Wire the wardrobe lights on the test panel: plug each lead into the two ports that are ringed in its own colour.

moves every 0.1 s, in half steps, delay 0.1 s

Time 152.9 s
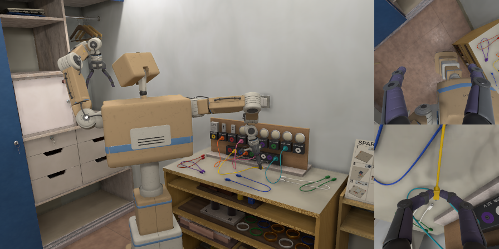C513 R605670664524597499505500600008t500488645i500512646e585567623 L376541676496599515595500531126t500575646i500426647e360508619

R496436500502498499500
R485408512505492502500t500512494i500481491
R472396528510484504500t500515493i500477489e484462470
R450414554516474509500t500518491i500474486e489480477
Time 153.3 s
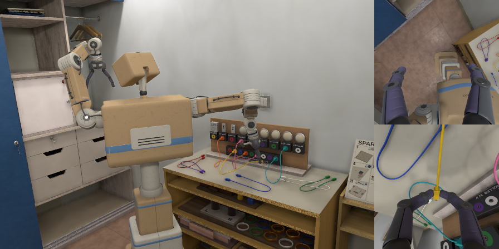C513 R604655666523597502501497600008t500488645i500512646e582559618 L376541676495599515595500531126t500575646i500426647e360507619

R432442579520468512500t500520490i500470483e499500498
R422462596522464513500t500522488i500467480e507508517
R419474599522464513500t500524486i500464477e511512528
R416480598522464513500e514518535
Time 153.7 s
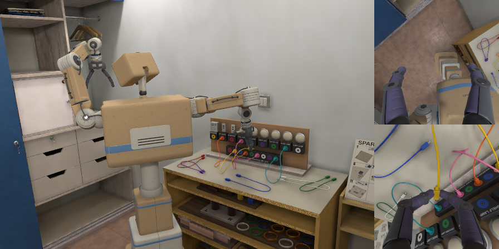C513 R589644684513597521479482596007t500488645i500511646e583560620 L376541676496599515595500532126t500575646i500426647e360507620

R414480599522464513500t500522488i500467480e514520546
R416484598519466510500t500523488i500466479e515524561
R416488598516466509500t500524487i500464477e514526574
R417492600513466506500t500522489i500467480e510526591
